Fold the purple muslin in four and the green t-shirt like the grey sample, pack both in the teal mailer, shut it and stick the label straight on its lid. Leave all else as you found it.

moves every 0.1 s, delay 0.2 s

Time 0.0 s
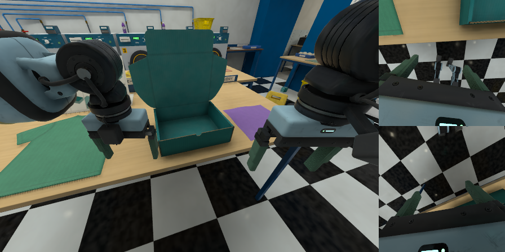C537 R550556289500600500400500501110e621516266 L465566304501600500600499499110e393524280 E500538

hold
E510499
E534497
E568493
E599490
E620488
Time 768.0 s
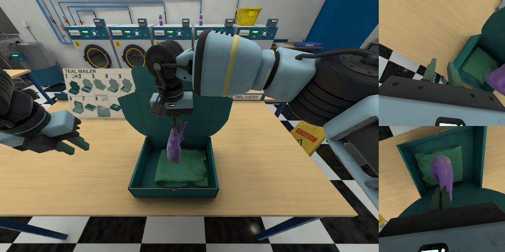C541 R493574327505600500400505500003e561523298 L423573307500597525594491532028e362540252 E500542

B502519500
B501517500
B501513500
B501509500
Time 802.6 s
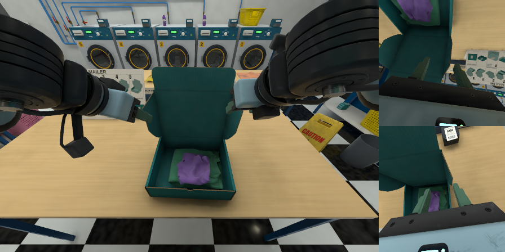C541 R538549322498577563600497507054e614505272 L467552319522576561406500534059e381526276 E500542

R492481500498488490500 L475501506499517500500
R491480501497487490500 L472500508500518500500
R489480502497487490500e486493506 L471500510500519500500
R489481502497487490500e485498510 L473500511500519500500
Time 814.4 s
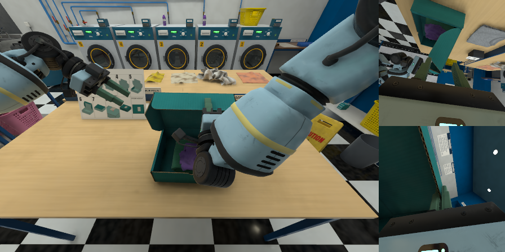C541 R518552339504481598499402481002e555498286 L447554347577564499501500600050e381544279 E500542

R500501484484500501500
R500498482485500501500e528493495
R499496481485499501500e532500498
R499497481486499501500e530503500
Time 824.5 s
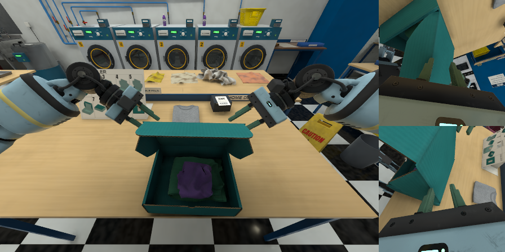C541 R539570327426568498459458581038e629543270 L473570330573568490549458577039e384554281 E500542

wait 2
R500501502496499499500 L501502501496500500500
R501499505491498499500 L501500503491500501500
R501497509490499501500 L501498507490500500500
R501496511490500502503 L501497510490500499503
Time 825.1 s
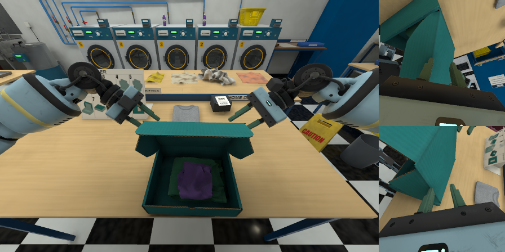C541 R540570327427568492458464583039e627543273 L473570330572567486549464579039e385554282 E500542

R500496513488499503500 L501497512488500498500
R500496515487499504506 L501496514487501497504
R501497515489499504500 L499497514489501496500
R504498512491499504504 L497497512491500496504
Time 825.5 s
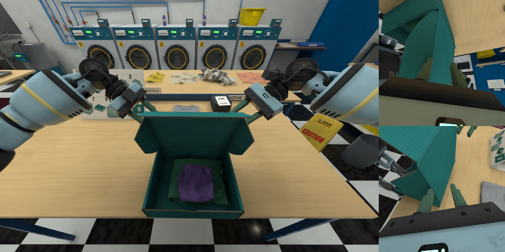C541 R540568333424562480458477588045e621544279 L473568335574562473549477584046e393554287 E500542

R508499506494500504500 L492499508493500497500
R511500501496500503506e502500498 L490500503495500498506
R511502494497500502500 L490502494498500498500
R508502486 L491502486499501498500
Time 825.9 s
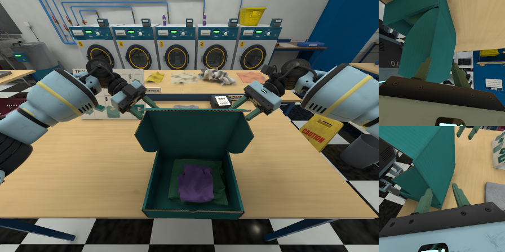C541 R543567336421556473458483589055e618546282 L471568339576555467549484586056e397554290 E500542

R504503481500500501500 L494503482
R502503482 L497503482
R501503489 L499503489
hold
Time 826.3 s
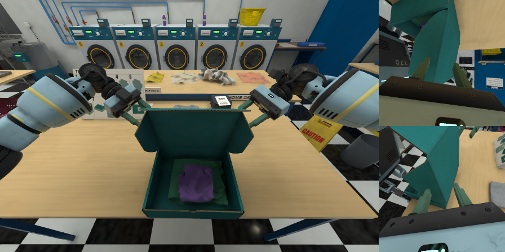C541 R545568330420554472458484590055e622546278 L468569333577553466549484585056e392556286 E500542

hold
L500500500
hold
R500499497500499500500 L499499495500499500500
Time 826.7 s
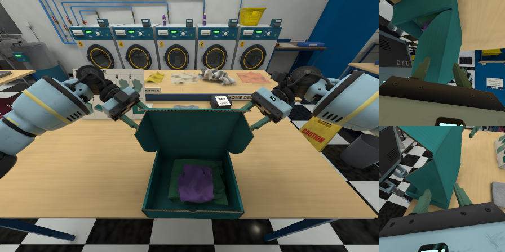C541 R545569328420554472458484590055e624547276 L467569331577553465549484585056e389557285 E500542

R501498492500498500500 L498498488500498500500
R501498488501498500500 L498498484501498500500
R500500487 L499500485
R498502491 L502501490
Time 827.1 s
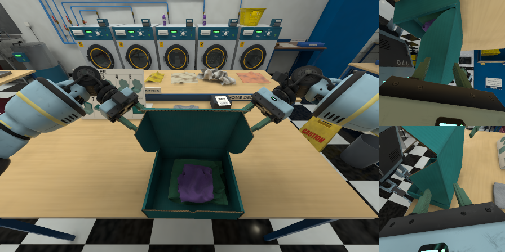C541 R546568325421554471457484589055e625547274 L467568327578554467548483586056e385557281 E500542

R495501496 L506501496e498497499
R493501499 L507501499e501497501
R492500499 L508500498
R492500498 L508500498
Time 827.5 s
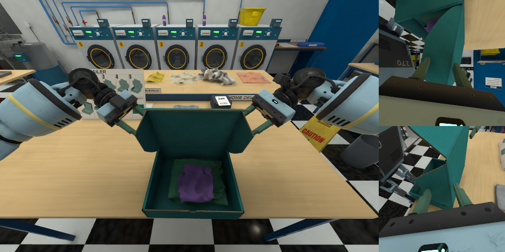C541 R544569323421554471456483588055e626547273 L468569324578554468547483586056e384557280 E500542

R492501498 L509501498
R492501499 L508500499
R492500500 L508500500
R493500501 L507500500
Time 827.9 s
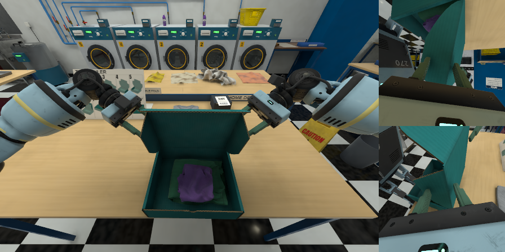C541 R541569322421554471456483588056e626547274 L472569324578554468548483586056e385558281 E500542

R494500501 L506500500
R495500500 L505500501
R497500500
hold
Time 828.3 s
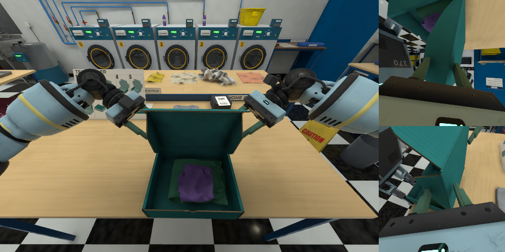C541 R538569323421554471456483588056e624547276 L474569324578554467548483586056e386558282 E500542

L500500500500499500497
L500500499500499500496
hold
hold
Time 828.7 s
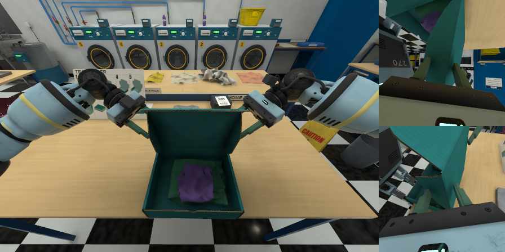C541 R538569323421554471456483588056e624547276 L475569324578554468547483587053e387558282 E500542

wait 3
L501500500500500500503
hold
hold
L501500500500500500497
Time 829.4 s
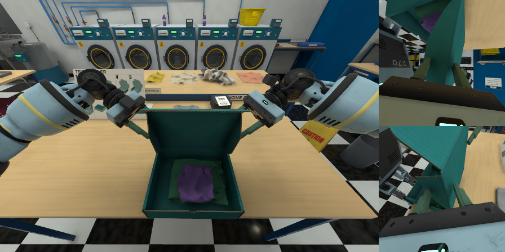C541 R538569323421554471456483588056e624547276 L475569324578554468547483587056e387558282 E500542

hold
hold
hold
hold
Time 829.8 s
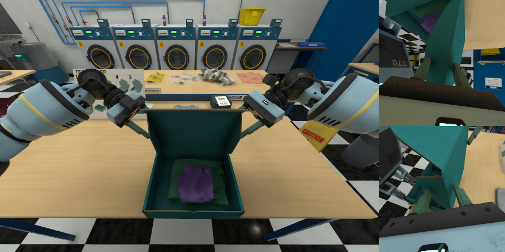C541 R538569323421554471456483588056e624547276 L475569324578554468547483587053e387558282 E500542

R500501498501500501500 L500502498501501500500
R500501496503500501500 L500503496503501500500
R500502494505500500500 L500503494505500500500
R500502493506500500500 L500502493505500500500
R500503492506500500500 L500503493505500500500
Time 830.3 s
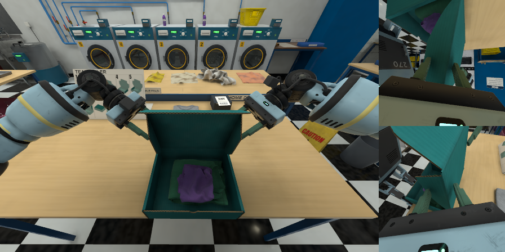C541 R537569321421554472456480588056e625548275 L475570323578555469548481586053e386558282 E500542

R500503492505500500500 L500503493506500500500
R500503493505500500500 L500504493506500499500
R500503493506500500500 L500504492506500499500
R500503494506500500500e507497492 L500504493505500500500
